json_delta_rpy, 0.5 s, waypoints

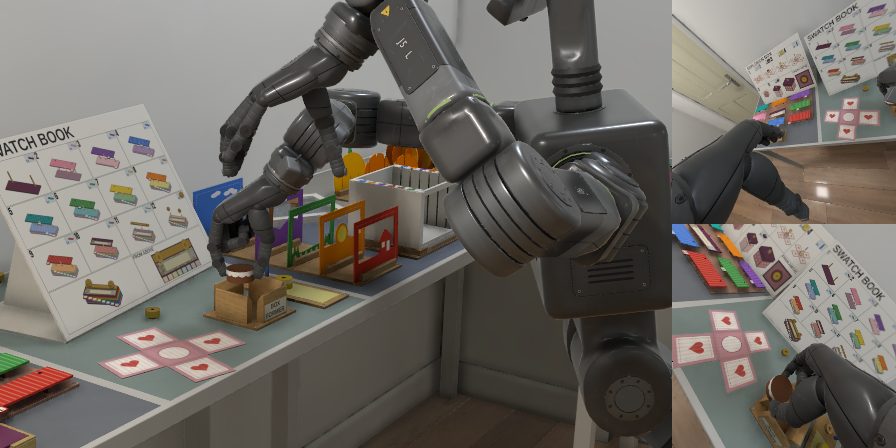R 508 0 891, 0 0 -100, 100 -7 0, 21, tips 15 21 124, 15 71 125, 6 44 63, -10 41 57, -21 40 52. L 409 295 1111, 0 0 -100, -100 0 0, 96, tips 15 12 123, 21 -106 124, 4 -106 125, -13 -107 122, -28 -104 102. Base. Camera 269 1505 1384, 7 -96 -27, -100 -7 2

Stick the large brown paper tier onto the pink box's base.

{"right": {"position": {"x": 65.8, "y": 96.1, "z": -39.5}, "rotation": {"roll": 0.3, "pitch": -0.4, "yaw": 0.0}, "grip": 0.06, "thumb": {"thumb_x": 0.9, "thumb_y": 12.5, "thumb_z": -2.3}, "index": {"index_x": 2.5, "index_y": -12.0, "index_z": -2.6}, "middle": {"middle_x": 0.0, "middle_y": -0.1, "middle_z": -0.2}, "ring": {"ring_x": -0.5, "ring_y": 0.4, "ring_z": -0.3}, "little": {"little_x": 0.2, "little_y": 0.6, "little_z": -0.6}}, "left": {"position": {"x": 0.3, "y": -0.1, "z": -0.1}}, "base": {"forward": 0.1, "left": 0.0, "turn_left": 0.0}}
